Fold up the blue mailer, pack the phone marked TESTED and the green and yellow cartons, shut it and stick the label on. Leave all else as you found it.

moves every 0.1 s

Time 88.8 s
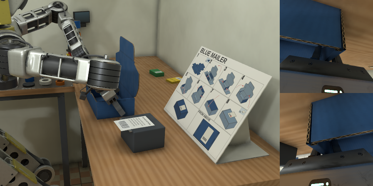C521 R486631534551585517469500595031e476567456 L468631587551584517469500595030e406545630

R492438491503505502500e494470488 L488440512498495501500
R493443486506511506503e491472482 L486454529495489504510
R496451479510520511500 L487477548493484506500
R498459473514528515500 L488497560491480507510e465504523
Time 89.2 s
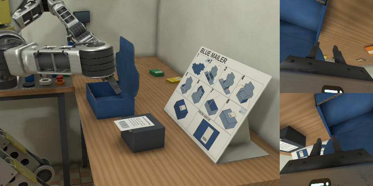C521 R482604528547587517485489598034e473556448 L462608598545587519455504589045e391535637

R500465470516531518500 L488507566491478508500
R501468470516532518505 L488508566491477508510
R501471472515530517500 L488509566491477508500
R501475475513527515500 L489509566490478508510
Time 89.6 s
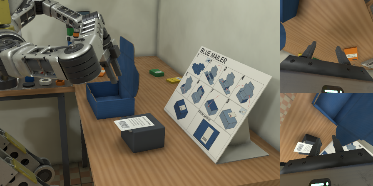C521 R482590515532593520534469589039e463555434 L458611627528594518428508569065e379540645

R501483483509518510500 L488508566490478508500e487512508
R500492492504509505500 L488508565491478508511e494511505
R500498498501503502500 L489507565492477508500e502510502
L489507564491478508510
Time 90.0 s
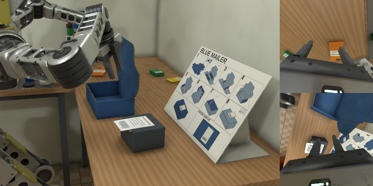C521 R482585511526594523552466578039e460556430 L453615655511599510409506540086e376546648

L490506559492480507500
L491506554493481506500
L494504538495487504500
L497502519498493502500
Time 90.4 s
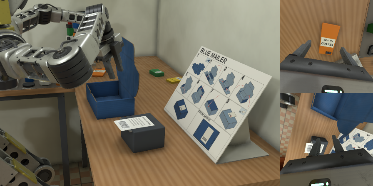C521 R482585511526594523552466578039e460556430 L449617676501600500401501515096e384552647

L499500507
hold
hold
hold
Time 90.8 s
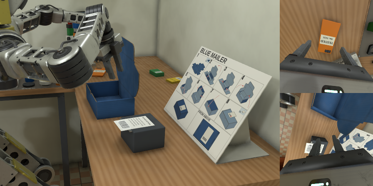C521 R482585511526594523552466578039e460556430 L449617678500600500401500513096e385553646

L498521501500499500500
L495542502500498500500
L495546502
L498534501
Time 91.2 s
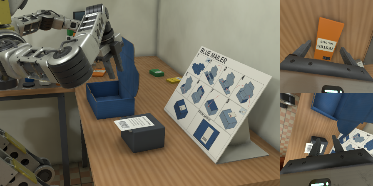C521 R482585511526594523552466578039e460556430 L447632679500600500401500511096e385559647

L500518500
L500506500
hold
L500500500500500500495
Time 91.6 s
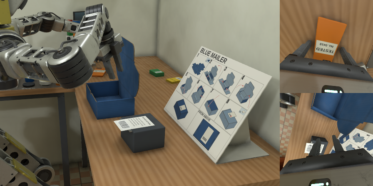C521 R482585511526594523552466578039e460556430 L447635679500600500401500511096e385561647

L500500500
hold
L500500500500500500495
hold
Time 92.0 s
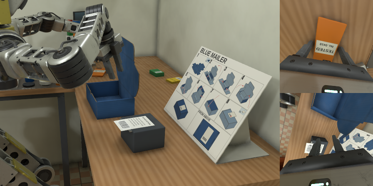C521 R482585511526594523552466578039e460556430 L447635679500600500401500511086e385561647

L500500500500500500495
hold
L500500500500500500495
hold
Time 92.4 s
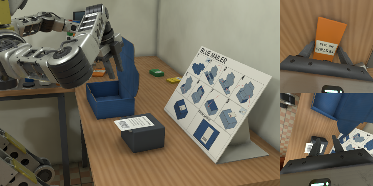C521 R482585511526594523552466578039e460556430 L447635679500600500401500511076e385561647

L500500500500500500495
hold
L500500500500500500495
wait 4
L500472499
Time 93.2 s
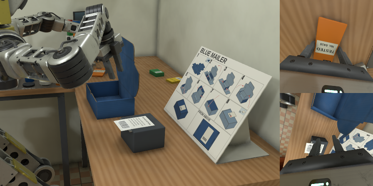C521 R482585511526594523552466578039e460556430 L447635679500600500401500511072e385561647

L500447495500499500500e491469500
L502441478500497500500e487465500
L503456458500495500500e485472501
L505472445500493500500e487476499
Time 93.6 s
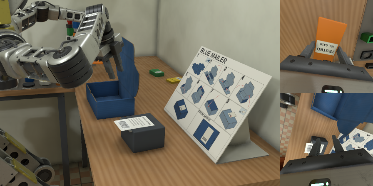C521 R482585511526594523552466578039e460556430 L448613667500600501400500506072e380549647

L504482438500492500500
L505487434499492500500
L506488434499492500500
L507488433499492500500
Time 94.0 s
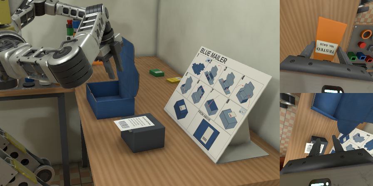C521 R482585511526594523552466578039e460556430 L450608639500600501400500494072e379541646

L507488433499492500500e516483487
L508490434499493500500e520482484
L509491434500493500500
L510493434500493500500
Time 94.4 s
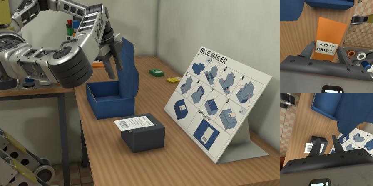C521 R482585511526594523552466578039e460556430 L453604611500600501401500483072e387534639

L511496434499494500500
L513498435499494500500e534490470
L515501436500494500500e536491464
L520505437500495500500e538497460
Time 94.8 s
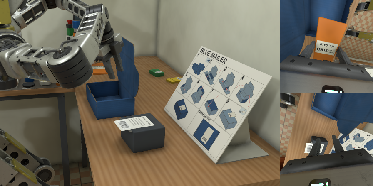C521 R482585511526594523552466578039e460556430 L459603583500600501403500474072e401530626

L523510440499496500500e538504458
L524512445499497499500
L523512452500497499500
L516509468
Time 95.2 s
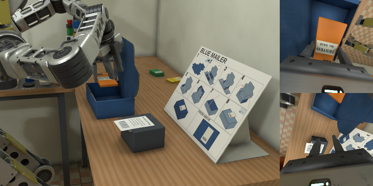C521 R482585511526594523552466578039e460556430 L468609560500600500405500470072e416533608

L508504483
L503500495
hold
L501500501500499500500
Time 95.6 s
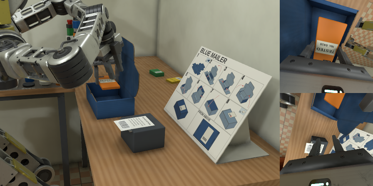C521 R482585511526594523552466578039e460556430 L469609558500600500405500470072e418534604

hold
hold
L500520501
L500540501
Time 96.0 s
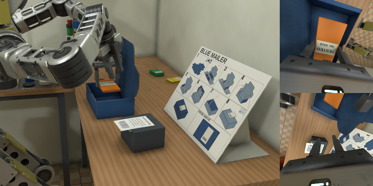C521 R482585511526594523552466578039e460556430 L470615558500600500405500469072e419536604

L500548500
L500543500
L500534500e507516496
L500524500e504510497
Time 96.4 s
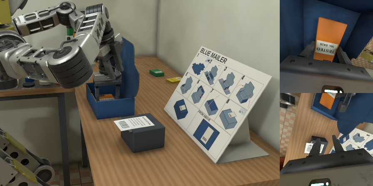C521 R482585511526594523552466578039e460556430 L470632558500600500405500469072e423545603

L500512500e502505498
hold
hold
L500499500500500500513
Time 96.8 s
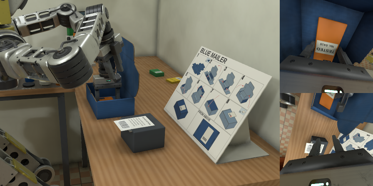C521 R482585511526594523552466578039e460556430 L470634558500600500405500469072e423547603

L500500500
hold
hold
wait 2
L500473500
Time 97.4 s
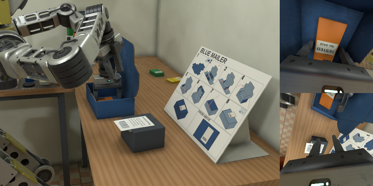C521 R482585511526594523552466578039e460556430 L469634558500600500405500469085e423547603

L499446502
L496436510500499500500
L491445521501498501500
L483467538502495502500e475477526
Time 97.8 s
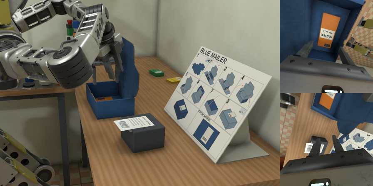C521 R482585511526594523552466578039e460556430 L467609564500600501406500467085e417534608

L476490553502493502500e472485534
L474502561503492502500
L474504562503492502500
L473505561503492503500
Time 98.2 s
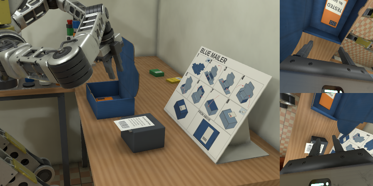C521 R482585511526594523552466578039e460556430 L456609590497600505410499456085e403530624

L473505562503492503500
L473505562503492503500
L473505561503493502500e463511530
L473505561504493502500e463519530
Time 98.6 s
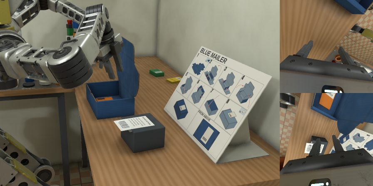C521 R482585511526594523552466578039e460556430 L445611617493599508416498446085e388533638

L473505561504492503500e463522527
L474505561503492503500e465523522
L474505561503492502500e465519517
L473505561504492502500e467520514
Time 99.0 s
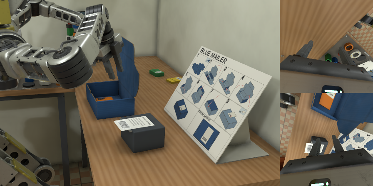C521 R482585511526594523552466578039e460556430 L434613643489599511423498436085e372542648

L473504561504492502500e471519511
L473504561503492502500e476514507
L473504561503492502500e481509504
L474504561504492502500e485514504
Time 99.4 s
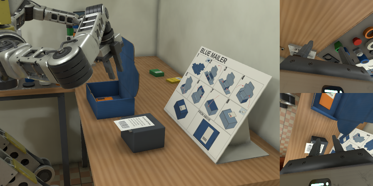C521 R482585511526594523552466578039e460556430 L422615669484598514431499427085e361549652

L475504557504493502500
L484504536502496502500
L495501512
L501499500501500500500
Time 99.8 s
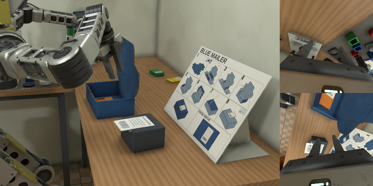C521 R482585511526594523552466578039e460556430 L417616682481597515435499424085e359552653

hold
L501500500
B505500492
B513500477
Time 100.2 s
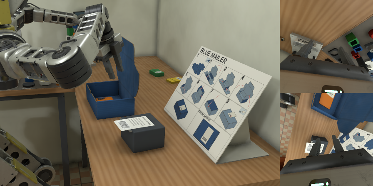C521 R483585509527594523553466577039e460556429 L420616682482597516434500425085e360552653

B523499461
R501501499 L503500499 B531498447
B537498437
L502500499 B540498431
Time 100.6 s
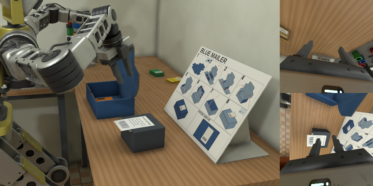C521 R490585498530594519564466569039e456556422 L452616677484597518424500435085e390552657

B541498430
B539497432
R500500499 B535498439
B529498450
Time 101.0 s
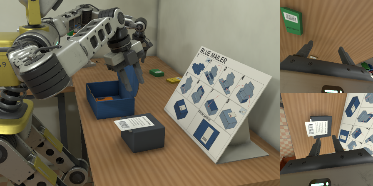C521 R499586481533594513576466555039e449556413 L497616664488597521413500451085e433552657

B521499463
R500500501 L499500501 B512500479
L498500501
R500499502 L497500502
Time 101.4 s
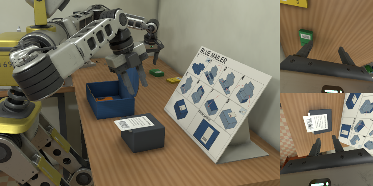C521 R501585474533594510580466550039e447556410 L512617657489597522410500457085e448552654

hold
hold
L501500500
hold
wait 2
